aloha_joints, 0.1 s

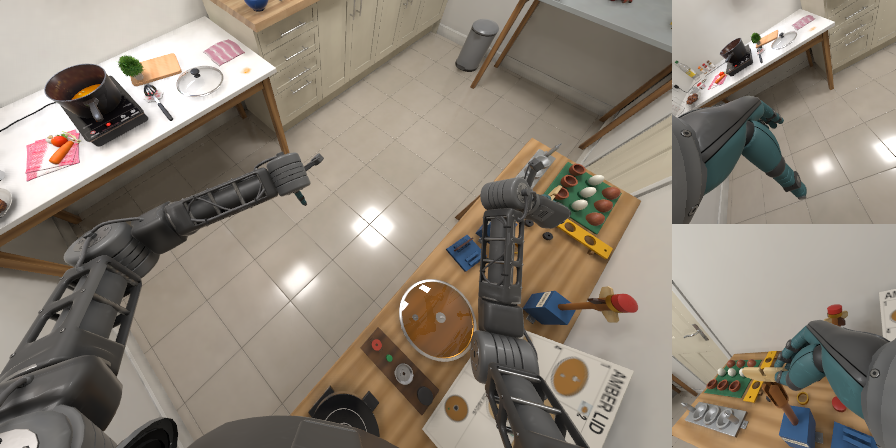R joints 25 16 -4 84 -46 -94 134, 607 -516 299, 61 -51 -60, -61 -79 5, 1, tips 16 38 124, 24 55 125, 6 55 125, -10 43 56. L joints 54 39 -66 104 33 -104 113, 552 207 257, 3 -13 -99, -52 -85 10, 96, tips 15 12 123, 21 -106 124, 4 -106 125, -13 -107 122. Torso joints 493. Base. Camera 218 10 853, 39 6 -92, 16 -99 0
[0.949, 0.689, -1.159, 1.811, 0.568, -1.807, 1.967, 1.00, 0.015, 0.012, 0.123, 0.021, -0.106, 0.124, 0.004, -0.106, 0.125, -0.013, -0.107, 0.122, 0.441, 0.276, -0.074, 1.466, -0.804, -1.635, 2.345, 0.01, 0.016, 0.038, 0.124, 0.024, 0.055, 0.125, 0.006, 0.055, 0.125, -0.010, 0.043, 0.056, 0.493, 0.000, 0.000, 0.000]

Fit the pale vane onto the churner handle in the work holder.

[0.949, 0.689, -1.159, 1.811, 0.568, -1.807, 1.967, 1.00, 0.015, 0.012, 0.123, 0.021, -0.106, 0.124, 0.004, -0.106, 0.125, -0.013, -0.107, 0.122, 0.438, 0.273, -0.076, 1.460, -0.806, -1.633, 2.349, 0.00, 0.017, 0.051, 0.119, 0.022, 0.048, 0.122, 0.006, 0.049, 0.123, -0.010, 0.042, 0.056, 0.493, 0.000, 0.000, 0.000]
